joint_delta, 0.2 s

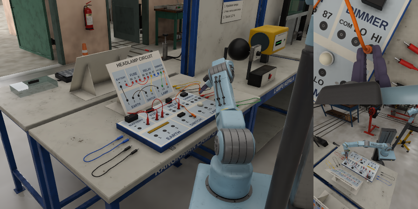R joints 76 69 -28 42 33 102 -141, 250 -685 50, 62 9 -78, 13 -99 -2, 10. Torso joints 515. Base. Camera 112 801 666, 24 -87 -43, -96 -27 0

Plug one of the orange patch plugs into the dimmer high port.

R512504519505516504484490 B500500500
